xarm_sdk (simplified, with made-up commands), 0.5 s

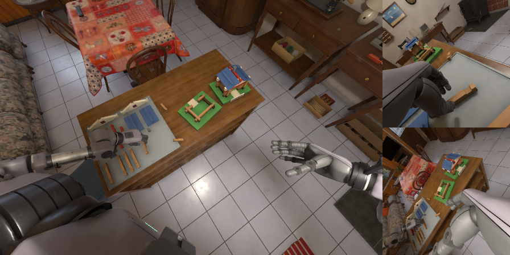R 399 -174 428, -50 80 -33, 77 24 -59, 96, tips 15 -12 123, 26 105 124, 5 106 125, -16 106 122, -40 102 103. L 243 384 57, 6 -4 -100, -79 61 -7, 24, tips 15 -28 124, 22 -67 126, 5 -66 125, -11 -40 66, -27 -37 59. Base. Head 30 69. Camera 209 28 838, 32 18 -93, 50 -87 0
right.set_servo_cartesian([398.9, -173.8, 427.5, -119.5, -47.6, 54.4])
right.set_gripper_position(850)
right.move_thumb(15.1, -12.1, 123.1)
right.move_index(25.9, 105.4, 124.4)
right.move_middle(5.0, 106.3, 125.3)
right.move_ring(-16.1, 106.2, 121.7)
right.move_little(-39.7, 102.0, 103.2)
left.set_servo_cartesian([243.3, 384.1, 56.7, -175.9, 0.0, -127.6])
left.set_gripper_position(212)
left.move_thumb(14.6, -27.5, 124.4)
left.move_index(22.2, -66.7, 125.7)
left.move_middle(5.0, -66.2, 125.2)
left.move_ring(-11.3, -39.7, 65.9)
left.move_little(-27.0, -37.3, 59.2)
base.move(0.0, 0.0, 0.0)
head.move(29.9, 68.7)

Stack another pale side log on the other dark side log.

right.set_servo_cartesian([398.6, -173.9, 427.4, -119.5, -47.6, 54.4])
right.move_thumb(15.0, -12.0, 123.1)
right.move_ring(-16.1, 106.2, 121.8)
left.set_servo_cartesian([244.7, 383.6, 29.7, -175.9, -0.1, -126.1])
left.set_gripper_position(213)
left.move_thumb(14.6, -27.3, 124.4)
left.move_index(22.0, -66.8, 125.7)
left.move_ring(-11.3, -39.7, 66.0)
left.move_little(-27.3, -37.3, 58.6)
base.move(0.2, 0.1, 0.0)
